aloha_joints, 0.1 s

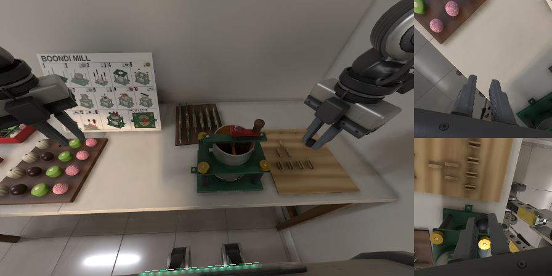R joints 112 73 -96 132 -75 97 -50, 311 -264 1049, 0 0 -100, -94 -34 0, 17. L joints 128 72 -113 124 -74 94 -95, 341 290 1061, 1 0 -100, 57 -82 0, 20. Torso joints 425. Base. Camera 118 -5 1295, 66 -4 -75, -6 -100 0
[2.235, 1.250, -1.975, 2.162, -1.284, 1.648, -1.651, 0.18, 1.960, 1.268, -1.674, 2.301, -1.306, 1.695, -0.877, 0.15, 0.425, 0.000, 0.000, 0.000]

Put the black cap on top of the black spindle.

[2.234, 1.251, -1.976, 2.162, -1.284, 1.647, -1.651, 0.18, 2.002, 1.045, -1.612, 2.221, -1.199, 1.702, -0.720, 0.00, 0.425, 0.000, 0.000, 0.000]
